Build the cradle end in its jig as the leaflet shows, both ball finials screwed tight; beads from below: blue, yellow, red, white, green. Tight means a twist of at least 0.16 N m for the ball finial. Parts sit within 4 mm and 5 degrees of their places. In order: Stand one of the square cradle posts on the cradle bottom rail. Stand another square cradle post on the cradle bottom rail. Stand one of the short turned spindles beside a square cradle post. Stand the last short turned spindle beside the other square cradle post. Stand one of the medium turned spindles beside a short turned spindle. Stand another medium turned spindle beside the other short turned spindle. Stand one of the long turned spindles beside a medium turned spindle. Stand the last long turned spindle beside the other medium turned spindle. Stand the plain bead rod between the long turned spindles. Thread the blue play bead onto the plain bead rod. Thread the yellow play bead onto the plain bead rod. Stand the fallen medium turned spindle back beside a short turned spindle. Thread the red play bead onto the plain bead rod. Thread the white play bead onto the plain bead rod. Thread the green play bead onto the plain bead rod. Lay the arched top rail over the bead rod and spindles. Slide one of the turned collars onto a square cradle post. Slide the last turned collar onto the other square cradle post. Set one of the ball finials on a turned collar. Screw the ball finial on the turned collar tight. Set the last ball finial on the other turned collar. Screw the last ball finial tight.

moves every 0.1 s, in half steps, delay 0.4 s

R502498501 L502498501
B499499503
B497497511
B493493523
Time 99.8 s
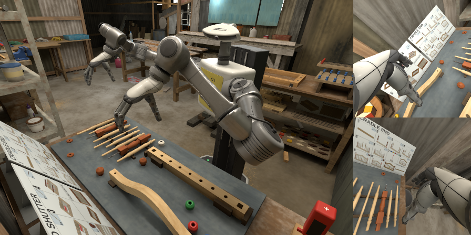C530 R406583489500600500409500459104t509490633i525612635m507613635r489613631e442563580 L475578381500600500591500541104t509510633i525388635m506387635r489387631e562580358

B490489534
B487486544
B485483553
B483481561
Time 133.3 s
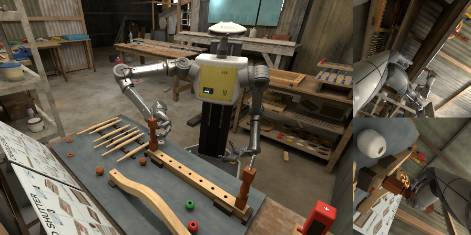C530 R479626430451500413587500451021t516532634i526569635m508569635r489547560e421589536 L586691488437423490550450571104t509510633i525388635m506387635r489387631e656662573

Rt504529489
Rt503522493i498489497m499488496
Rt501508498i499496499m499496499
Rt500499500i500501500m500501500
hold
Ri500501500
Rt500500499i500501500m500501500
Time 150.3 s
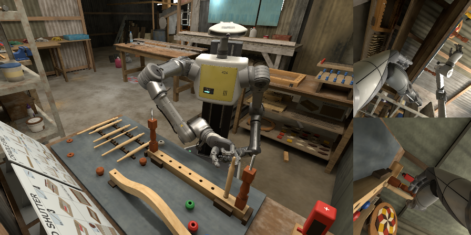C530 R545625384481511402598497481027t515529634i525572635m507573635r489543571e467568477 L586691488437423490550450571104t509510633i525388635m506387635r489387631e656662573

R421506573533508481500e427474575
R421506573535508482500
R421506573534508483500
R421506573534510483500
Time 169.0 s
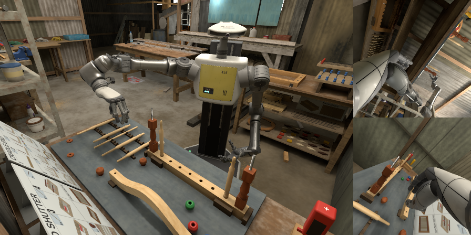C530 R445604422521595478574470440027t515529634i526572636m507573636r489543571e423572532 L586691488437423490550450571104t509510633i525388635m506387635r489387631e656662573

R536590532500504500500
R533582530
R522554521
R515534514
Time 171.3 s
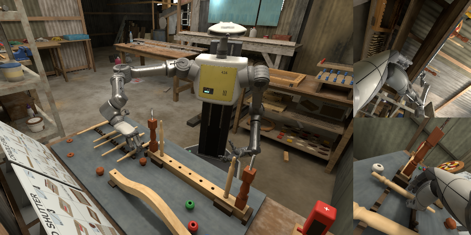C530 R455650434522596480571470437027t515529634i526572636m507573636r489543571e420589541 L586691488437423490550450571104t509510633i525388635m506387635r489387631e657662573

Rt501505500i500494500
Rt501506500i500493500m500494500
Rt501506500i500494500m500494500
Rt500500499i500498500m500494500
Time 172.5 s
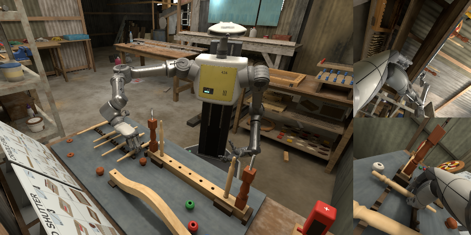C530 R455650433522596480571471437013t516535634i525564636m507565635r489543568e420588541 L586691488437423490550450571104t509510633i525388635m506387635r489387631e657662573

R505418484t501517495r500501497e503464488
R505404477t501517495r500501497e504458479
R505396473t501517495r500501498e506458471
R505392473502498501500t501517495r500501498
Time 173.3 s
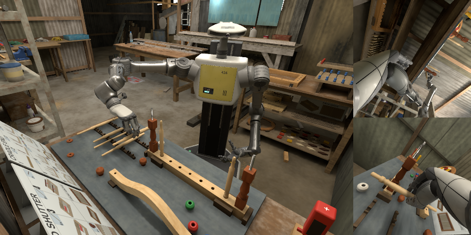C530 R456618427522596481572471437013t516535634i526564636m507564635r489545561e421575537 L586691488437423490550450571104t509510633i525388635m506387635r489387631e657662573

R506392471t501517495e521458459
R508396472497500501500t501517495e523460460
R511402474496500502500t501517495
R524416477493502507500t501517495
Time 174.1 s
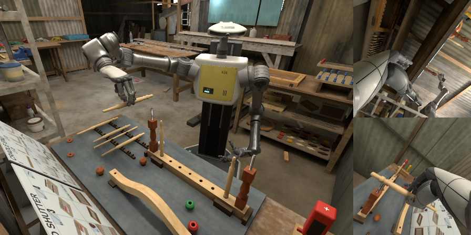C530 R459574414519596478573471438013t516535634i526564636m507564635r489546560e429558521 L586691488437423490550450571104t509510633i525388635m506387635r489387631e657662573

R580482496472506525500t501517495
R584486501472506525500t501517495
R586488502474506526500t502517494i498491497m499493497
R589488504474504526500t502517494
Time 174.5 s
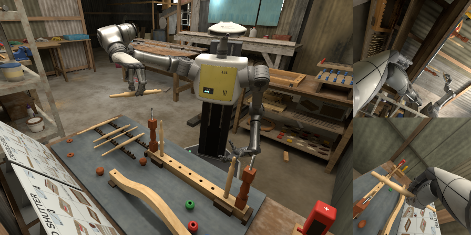C530 R471565411503593464575474439013t516535634i526564635m507564635r489546560e430552522 L586691488437423490550450571104t509510633i525388635m506387635r489387631e657662573

R591492505472504525500t502517494
R593494506472504525500t501517495
R593494506471504527500t501517495
R597496507471506527500t501517495
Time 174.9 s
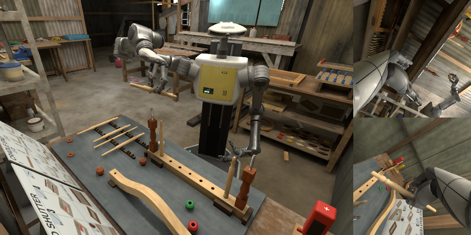C530 R489562410483583447577478441013t516535634i526564635m507564635r489546560e432547522 L586691488437423490550450571104t509510633i525388635m506387635r489387631e657662573

R596498508472506525500t501517495
R598500509471504527500t501517495e552498429
R596504508473504528500t501517495
R593512506474504526500t501517495
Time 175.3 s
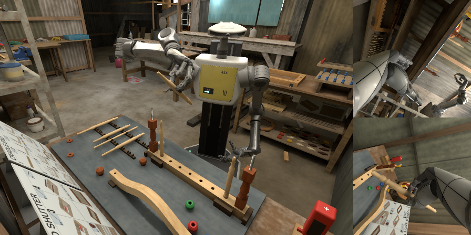C530 R508561410466566433579481442013t516535634i526564635m507564635r489546560e438548511 L586691488437423490550450571104t509510633i525388635m506387635r489387631e657662573

R586522502475502525500t501517495
R568534493477496521500t501517495
R551548482479492518500t501517494
R528566470483486515500t501517494e514558471
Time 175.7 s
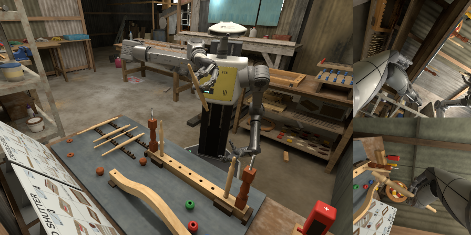C530 R529561411453543423581486442013t516535634i526564635m507564635r489546560e450548495 L586691488437423490550450571104t509510633i525388635m506387635r489387631e657662573

R513580464487482513500t501517494e496570483
R502588459488478511500t501517495i498490497e483582494
R497590456488476511500t501517495e477582502
R495590455488476511500t501517495e480584506
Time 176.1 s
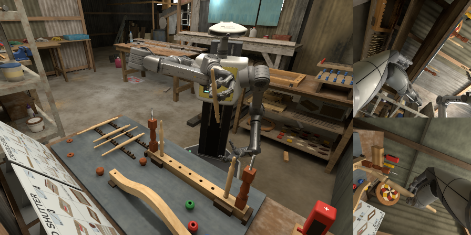C530 R541571407452524415585489449013t516535634i526564635m507564635r489546560e459556485 L586691488437423490550450571104t509510633i525388635m506387635r489387631e657662573

R496592453488478511500t501517495e485590505 Le503504502
R495592455488478511500t501517495e491594506
R494588456489478510500t501517494e494590510
R494578454492480509500t501517494e502584508
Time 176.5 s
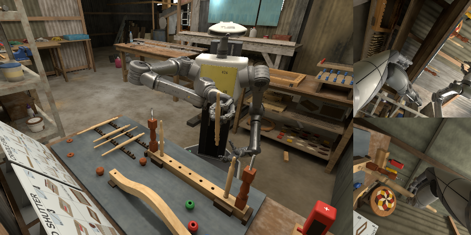C530 R542590397465512407593493464013t516535634i526564636m507564635r489546560e456574484 L586691488437423490550450571104t509510633i525388635m506387635r489387631e657663574

R490560451495486508500t501517494
R490536451497492505500t501517495
R488518455499496502500t501517495
R491506466t500517495
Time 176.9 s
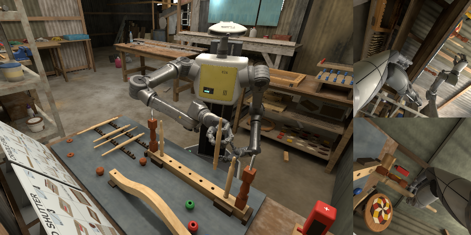C530 R542609386479502402598498479013t516535634i526564636m507564635r489546560e455593485 L586691488437423490550450571104t509510633i525388635m506387635r489387631e657662573

R494500480t500517494
R498498492t500517494
R498498499t500517494
Rt500517495
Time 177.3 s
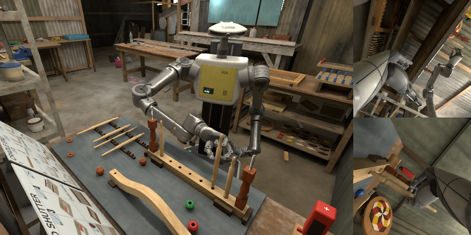C530 R540615376483500401599501483013t516535634i526564636m507564635r489546560e458602484 L586691488437423490550450571104t509510633i525388635m506387635r489387631e657662573

Rt500517495
Rt500517495
Rt500517494
Rt500517494
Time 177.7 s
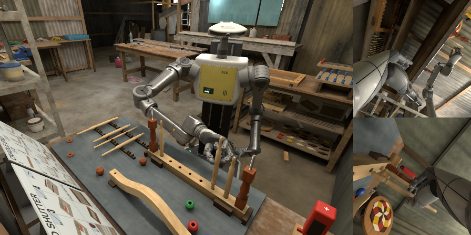C530 R540615375483500401599501483013t516535634i526564636m507564635r489546560e459603484 L586691488437423490550450571104t509510633i525388635m506387635r489387631e657662573

Rt500517494
Rt500517495
R501498503t500517495
R501500506501500498500t500517495
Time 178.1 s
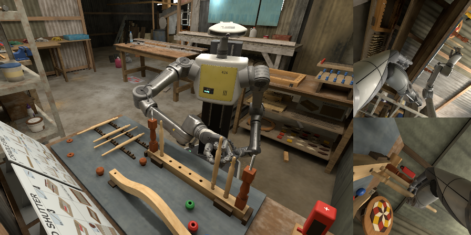C530 R540615375483500401599501483013t516535634i526564636m507564635r489546560e459602484 L586691488437423490550450571104t509510633i525388635m506387635r489387631e657662573

R501502506t500517494
R501504503501500498500t500517494
R501506503t500517494
R501508503t500517495
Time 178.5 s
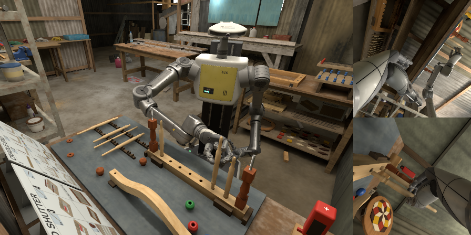C530 R540615375483501401599500483013t516535634i526564636m507564635r489546560e459603484 L586691488437423490550450571104t509510633i525388635m506387635r489387631e657662573

R501508503t500517495
R501508503t500517495
R499510502t500517494e502506501
R499510502t500517494
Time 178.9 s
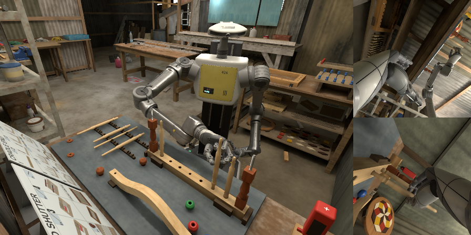C530 R540617375483501401599499483013t516535634i526564636m507564635r489546560e459604485 L586691488437423490550450571104t509510633i525388635m506387635r489387631e657662573

R501508503t499517494
R501508503t499517495
R499508502t499517495
R499508502t499517495
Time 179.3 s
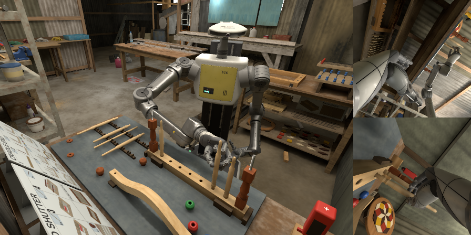C530 R540619375483501401599500483013t516535634i526564636m507564635r489546560e460606485 L586691488437423490550450571104t509510633i525388635m506387635r489387631e657662573

R501508503t499517494
R501506503t499513496i499492497m500495498
Rt500504499i500497499m500498499
Rt500499500i500501500m500501500
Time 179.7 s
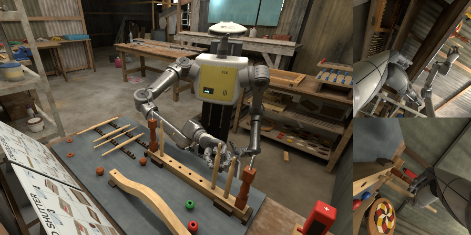C530 R540622375483501401599500483013t516535634i526564636m507564635r489546560e460608485 L586691488437423490550450571104t509510633i525388635m506387635r489387631e657662573

hold
Ri499501500m500501500
Rt500499500i500501500m500501500
Rt500497500i500503500m500503500
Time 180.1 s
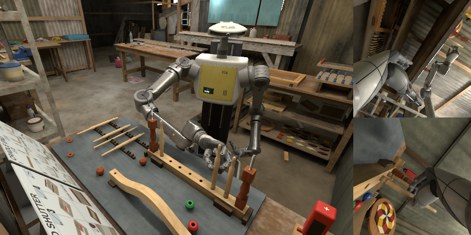C530 R540623375483501401599499483015t516534634i526565636m507565635r489546560e460609486 L586691488437423490550450571104t509510633i525388635m506387635r489387631e657662573

Rt499494500i500507500m500506500r500499503
Rt499496500r500498506
Rt500499500i500503500r500498508
Rr500499506
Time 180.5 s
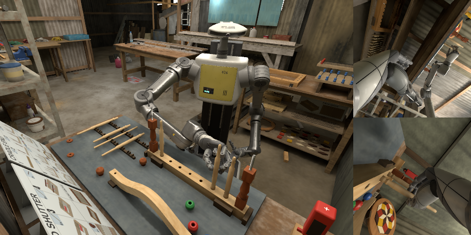C530 R540623375483501401599499483019t515532634i526567636m507567635r489546560e460609486 L586691488437423490550450571104t509510633i525388635m506387635r489387631e657662573

Rr500499505
hold
hold
R503498511
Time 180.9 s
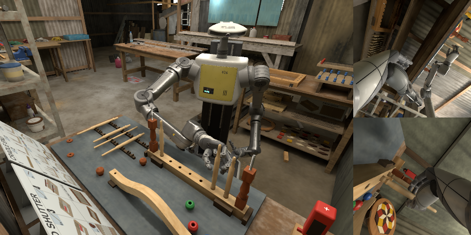C530 R540623375483501401599499483027t515529634i526572636m507572636r489544568e460609486 L586691488437423490550450571104t509510633i525388635m506387635r489387631e657662573

R502498523
R503498540501500498500
R500498557503500499500
R481498568508500495500e457478527
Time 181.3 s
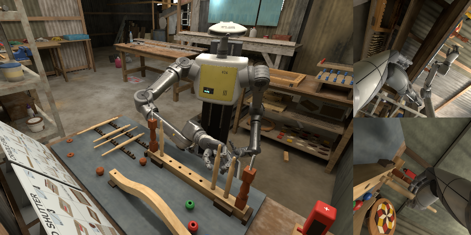C530 R540623376483501401599499483027t515529634i526572636m507572636r489543571e460609486 L586691488437423490550450571104t509510633i525388635m506387635r489387631e657662573

R459500573511502493500e444476540
R438502577516502489500e431476558
R427504579520502487500e429476569
R422504579520502487500e427474579
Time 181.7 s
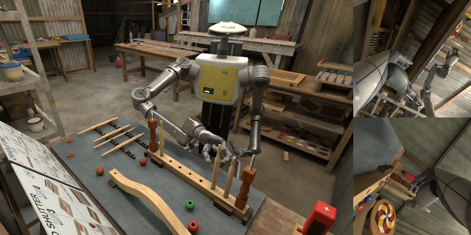C530 R539623387483505402599498483027t515529634i526572636m507572636r489543571e453606490 L586691488437423490550450571104t509510633i525388635m506387635r489387631e657662573

R421504580520502487500e431474587
R422504579520502487500e438476591
R422504579520502487500e440472599
R421504578520502487500
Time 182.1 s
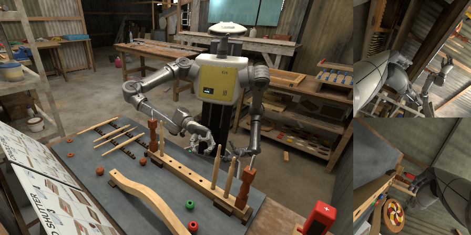C530 R524625404483520403598492481027t515529634i526572636m507572636r489543571e438600505 L586691488437423490550450571104t509510633i525388635m506387635r489387631e657662573

R421502578520502487500
R419504577520502487500
R419506572523504486500
R415506565526504485500
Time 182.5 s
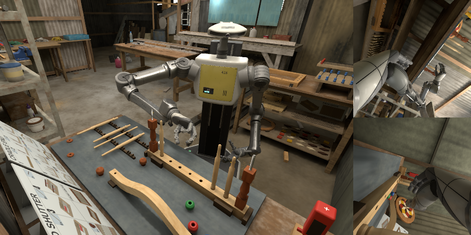C530 R508627422485536408596485478027t515529634i526572636m507572636r489543571e425594526 L586691488437423490550450571104t509510633i525388635m506387635r489387631e657662573

R410506557527504484500
R403506550529504480500
R398508542530506479500
R396508538532506480500
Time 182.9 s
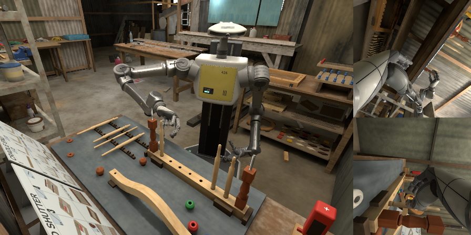C530 R490629438487552416594479473027t515529634i526572636m507572636r489543571e418588551 L586691488437423490550450571104t509510633i525388635m506387635r489387631e657662573

R397508537533506481500
R398508535533508481500
R395508536532508480500
R395508536532506480500
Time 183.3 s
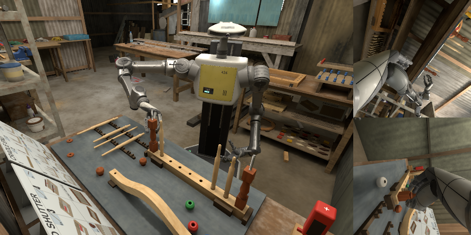C530 R468631449494571430589472464027t515529634i526572636m507572636r489543571e418582569 L586691488437423490550450571104t509510633i525388635m506387635r489387631e657662573

R397508537533506481500
R397508537533508481500
R398510535533508481500
R403510534531506481500
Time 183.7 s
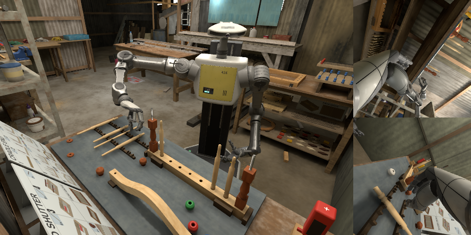C530 R446634457504586449582468453027t515529634i526572636m507572636r489543571e419574574 L586691488437423490550450571104t509510633i525388635m506387635r489387631e657662573

R413510530528504485500
R438506520521504489500
R464504513513502494500
R484500507
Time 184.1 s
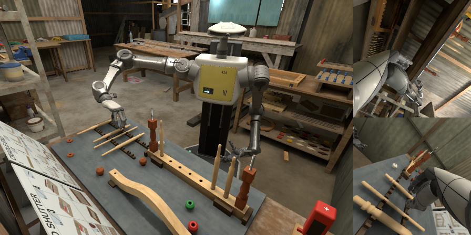C530 R424637466517594470575468442027t515529634i526572636m507572636r489543571e419574571 L586691488437423490550450571104t509510633i525388635m506387635r489387631e657662573

hold
R502498501502502501500
hold
hold
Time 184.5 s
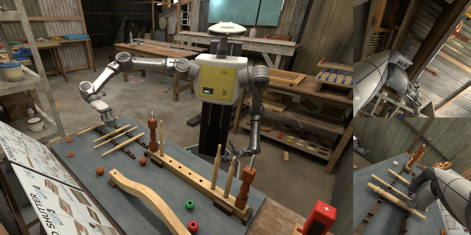C530 R414638470522595479572470438027t515529634i526572636m507572636r489543571e418576567 L586691488437423490550450571104t509510633i525388635m506387635r489387631e657662573

R504506500
R504518500
R503530499503500499500
R503538499
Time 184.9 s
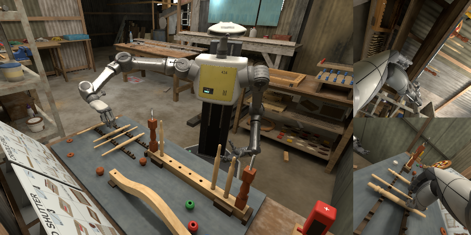C530 R414638470522596480571470437027t515529634i526572636m507572636r489543571e418576567 L586691488437423490550450571104t509510633i525388635m506387635r489387631e657662573

R503538499
R503530502
R503522502
R502514501
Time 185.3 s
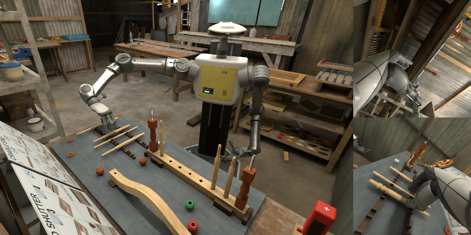C530 R414645470522596481571471436027t515529634i526572636m507572636r489543571e418580566 L586691488437423490550450571104t509510633i525388635m506387635r489387631e657662573

R502506501
hold
hold
Rt501503500i500495500m500496500
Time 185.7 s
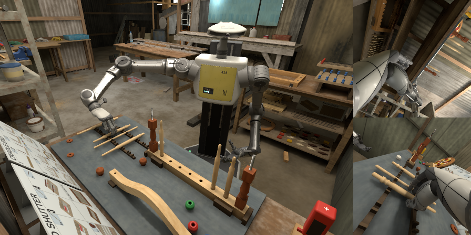C530 R414651470522596481571471436027t515529634i526572636m507572636r489543571e418582565 L586691488437423490550450571104t509510633i525388635m506387635r489387631e657662573

Rt501505500i500493500m500495500
Ri500493500m500494500
Rt501504500i500493499m500494499
Rt501504500i500498499m500494500
Rt500501500i499497499m500499500
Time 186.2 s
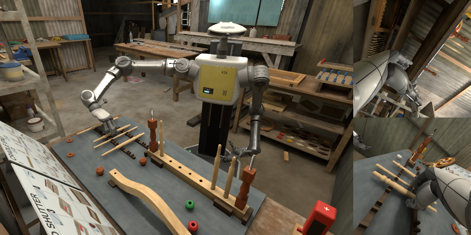C530 R414651470522596481571471436021t515532634i526568636m507569636r489543571e418583565 L586691488437423490550450571104t509510633i525388635m506387635r489387631e657662573

R502498501t501507498i499494498m499497498r500500499
Rt501514495i498491497m499494496r500500497
Rt502517494i498490497m499492496
Rt501516495r500500497
R502492501t501516495i498490497r500500497
R502486501t501516495r500500497
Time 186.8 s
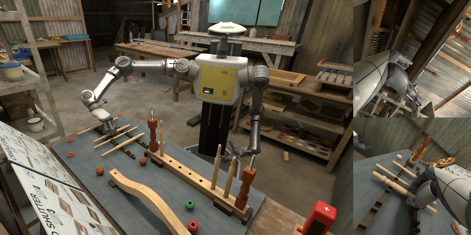C530 R415651470522596481571471436015t516534634i526565636m507565635r489543570e418583565 L586691488437423490550450571104t509510633i525388635m506387635r489387631e657662573

R503476502t501516495r500500497
R504462500499500502500t501516495r500501497
R513450499495500504500t501516495r500501497
R527444498489498510500t501516495
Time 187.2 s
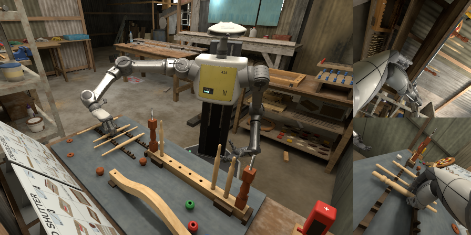C530 R414650470522596481571471436013t516535634i525564636m506565635r489543566e418582565 L586691488437423490550450571104t509510633i525388635m506387635r489387631e657662573

R543440499483498515500t500516495r500501498
R556436497477500518500t500516495
R565436498473500521500t500516495r500502499
R569438499472498522500t500516495
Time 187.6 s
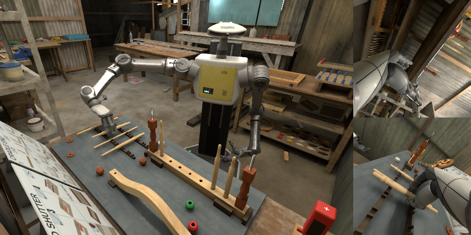C530 R416642469520596479572471437013t516535634i525564636m506564635r489544562e418576569 L586691488437423490550450571104t509510633i525388635m506387635r489387631e657662573

R571440500472498522500t500516495
R573440501472498522500t500516495
R576444496472498522500t500516495
R580450486472498522500t500516495
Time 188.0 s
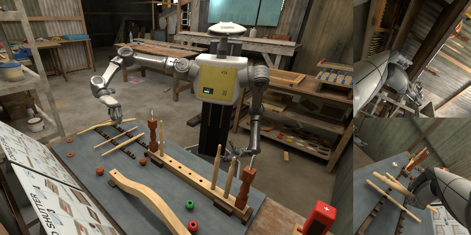C530 R428629468505592462577472442013t516535634i525564636m506564635r489546561e421566580 L586691488437423490550450571104t509510633i525388635m506387635r489387631e657662573

R581458475472496522500t500516495
R583464465473496521500t499516495
R579470457474496519500t499516495i499490497
R570476456478496517500t499516495
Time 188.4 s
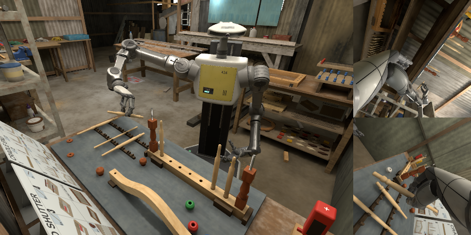C530 R443616466490582444582475449013t516535634i525564636m506564635r489546561e425557588 L586691488437423490550450571104t509510633i525388635m506387635r489387631e657662573

R566480459479498515500t499516495
R573480456479496515500t499516495
R584480453477496518500t499516495e491490416
R590480450475496522500t499516495e492496403
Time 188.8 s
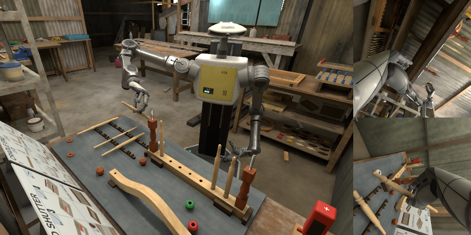C530 R459609458479567429587480455013t516535634i526564636m506564635r489546561e423561582 L586691488437423490550450571104t509510633i525388635m506387635r489387631e657662573

R591484449473496521500t499516495e496504389
R588490449473496521500t499516495m500493498e501514382
R583496450473498521500t499516495
R573508451473500521500t499516495
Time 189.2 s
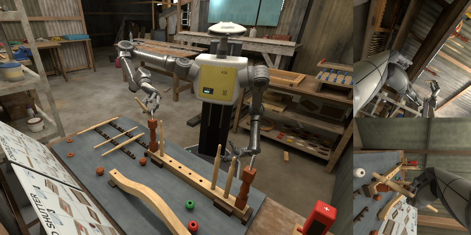C530 R475604447473551418590484460013t516535634i526564636m506564635r489546561e420559564 L586691488437423490550450571104t509510633i525388635m506387635r489387631e657662573

R560520453475502522500t499516495m500493497
R548532454476506520500t498516495
R535544456478508517500t498516495
R523544455482506514500t498516495
